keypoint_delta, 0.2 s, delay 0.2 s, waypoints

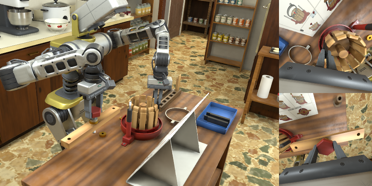R -127 486 832, 0 100 0, -50 0 -87, 48. L 127 596 1156, 0 100 0, -100 0 0, 8. Base. Camera 764, 3 44 90, 100 -7 0

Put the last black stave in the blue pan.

R500498500496500491506500509 L500400500508500500492500500 B500500500
